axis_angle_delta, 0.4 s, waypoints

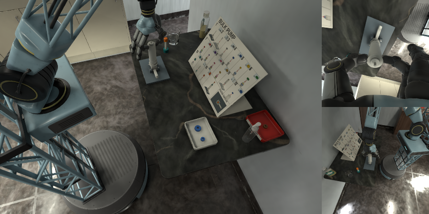R 569 148 922, -1 -1 -100, -100 1 1, 34, tips 0 -30 157, 30 95 176, 0 27 160, -30 98 175. Camera 202 -561 1551, 27 48 -83, 84 -54 -4

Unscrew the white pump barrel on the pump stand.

position: 0.1 -0.3 0.0; rotation: 0.00 0.01 1.00 41.8; gripper: 1.9; thumb: 0.0 1.7 -0.7; middle: 0.0 -2.6 -1.3; ring: 0.0 0.0 0.0
